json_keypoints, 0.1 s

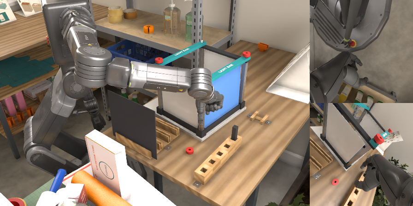R 355 -552 959, 1 1 -100, 71 70 1, 27, tips 15 17 124, 15 76 125, 6 43 74, -10 40 66, -22 39 60. L 55 309 389, 14 72 -68, -8 69 72, 27, tips 15 -17 124, 15 -76 126, 7 -44 74, -10 -40 66, -21 -39 59. Base. Camera -68 -1364 1629, 24 79 -56, 95 -32 -5
{"right": {"points": [353.8, -552.8, 1079.1, 338.1, -568.6, 958.9, 371.9, -535.5, 959.4], "thumb": [15.0, 17.5, 124.2], "index": [15.1, 76.3, 125.4], "middle": [6.4, 43.3, 73.8], "ring": [-9.6, 40.5, 66.4], "little": [-21.7, 39.2, 59.9]}, "left": {"points": [38.7, 221.9, 469.9, 53.4, 324.8, 405.5, 57.2, 292.3, 371.6], "thumb": [15.2, -17.4, 124.2], "index": [15.4, -75.7, 125.5], "middle": [6.6, -43.5, 73.6], "ring": [-10.0, -40.4, 65.9], "little": [-21.2, -38.9, 59.4]}, "base": [0.0, 0.0, 0.000]}

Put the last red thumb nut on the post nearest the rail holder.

{"right": {"points": [341.1, -550.9, 1055.6, 327.8, -569.9, 935.6, 355.2, -531.3, 935.7], "thumb": [15.2, 17.3, 124.2], "index": [15.2, 76.4, 125.4], "middle": [6.4, 43.4, 73.9], "little": [-21.5, 39.2, 59.5]}, "left": {"points": [38.9, 222.0, 469.9, 53.6, 324.8, 405.4, 57.4, 292.4, 371.7], "thumb": [15.3, -17.2, 124.2], "index": [14.9, -75.0, 125.8], "middle": [6.6, -43.5, 73.7], "ring": [-10.0, -40.4, 65.1], "little": [-20.9, -38.9, 59.5]}}
